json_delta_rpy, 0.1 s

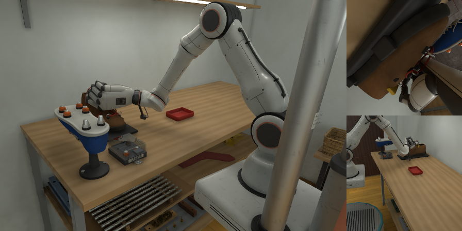R 743 307 153, 91 34 23, -31 94 -13, 0, tips 23 58 153, 27 73 157, 9 64 89, -15 61 80, -31 59 72. Base. Camera -253 597 445, 75 -55 -37, -58 -82 4

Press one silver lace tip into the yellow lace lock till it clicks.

{"arm": {"position": {"x": -0.1, "y": 0.1, "z": 0.9}, "rotation": {"roll": 0.1, "pitch": 0.7, "yaw": 0.1}, "thumb": {"thumb_x": 0.1, "thumb_y": -2.0, "thumb_z": 1.1}, "index": {"index_x": 0.4, "index_y": 1.1, "index_z": 1.2}, "middle": {"middle_x": 0.0, "middle_y": -0.1, "middle_z": -1.0}, "ring": {"ring_x": -0.1, "ring_y": 0.7, "ring_z": -2.0}, "little": {"little_x": -1.0, "little_y": 1.2, "little_z": -1.4}}}
